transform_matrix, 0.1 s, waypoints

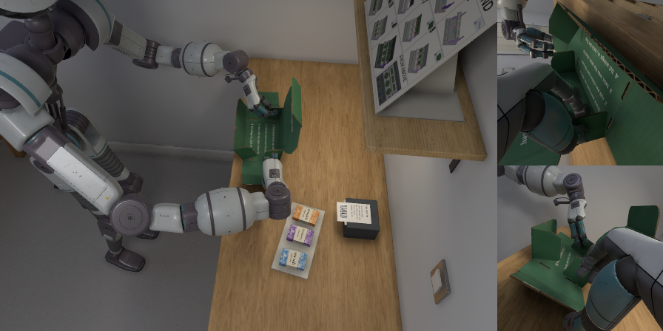R 742 50 922, -11 44 -89, -22 86 45, 62, tips 21 15 153, 30 98 154, 6 98 154. L 668 365 918, 75 16 -64, -21 98 0, 0, tips 22 -46 153, 37 -64 153, 7 -63 153. Base. Camera 915 -831 2220, -16 56 -81, 96 28 0
right matrix: -0.969 -0.221 -0.112 0.742 -0.248 0.864 0.438 0.050 0.000 0.452 -0.892 0.922; gripper: 0.062; thumb: 0.021 0.015 0.153; index: 0.030 0.098 0.154; middle: 0.006 0.098 0.154
left matrix: -0.630 -0.212 0.747 0.668 -0.136 0.977 0.163 0.365 -0.765 0.002 -0.644 0.918; gripper: 0.000; thumb: 0.022 -0.046 0.153; index: 0.037 -0.064 0.153; middle: 0.007 -0.063 0.153
base: 0.000 0.000 0.000

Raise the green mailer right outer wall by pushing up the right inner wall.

right matrix: -0.970 -0.214 -0.112 0.734 -0.242 0.880 0.409 0.064 0.011 0.424 -0.905 0.938; gripper: 0.059; thumb: 0.022 0.020 0.153
left matrix: -0.641 -0.205 0.740 0.668 -0.128 0.979 0.160 0.364 -0.757 0.008 -0.654 0.895; thumb: 0.025 -0.081 0.137; index: 0.029 -0.046 0.144; middle: 0.007 -0.052 0.148
base: 0.000 0.000 -0.001
